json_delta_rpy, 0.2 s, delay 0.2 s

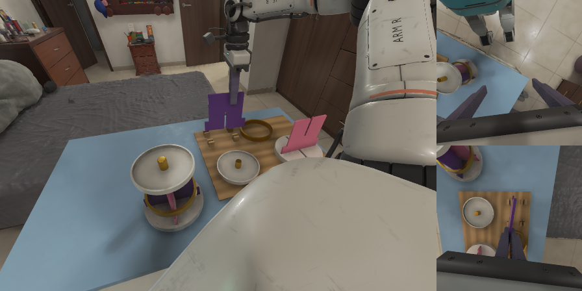R 435 -551 202, 1 0 -100, 75 -66 0, 5. L 432 89 316, 0 0 -100, 0 100 0, 128. Base. Head -52 42. Camera 122 -66 501, 46 -59 -67, -79 -61 0

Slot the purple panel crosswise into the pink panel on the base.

{"right": {"position": {"x": -22.3, "y": -7.6, "z": 24.1}, "rotation": {"roll": 0.1, "pitch": 0.5, "yaw": -8.0}, "grip": 0.00}}
